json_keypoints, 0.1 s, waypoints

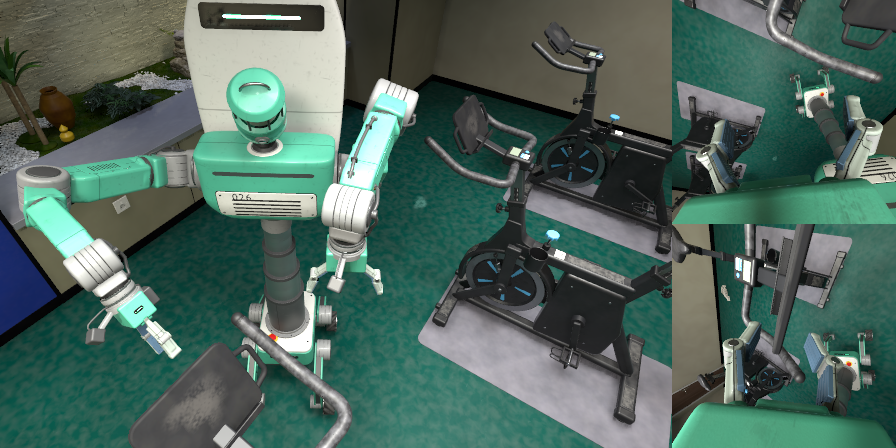R 620 -125 1221, 30 49 -82, -43 -70 -57, 55. L 533 229 1316, 0 0 -100, 0 -100 0, 116. Base. Camera 1038 212 1977, -72 0 -69, -2 100 2
{"right": {"points": [584.1, -183.9, 1319.1, 636.4, -99.1, 1242.4, 603.7, -151.4, 1199.2]}, "left": {"points": [533.3, 229.2, 1436.4, 533.1, 161.4, 1316.3, 533.2, 297.4, 1316.5]}, "base": [0.0, 0.0, 0.000]}

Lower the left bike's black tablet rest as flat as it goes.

{"right": {"points": [605.4, -183.1, 1299.6, 658.5, -98.7, 1222.9, 626.0, -151.1, 1179.7]}, "left": {"points": [533.3, 230.3, 1436.2, 533.2, 162.4, 1316.1, 533.2, 298.4, 1316.2]}, "base": [0.5, -0.3, 0.000]}
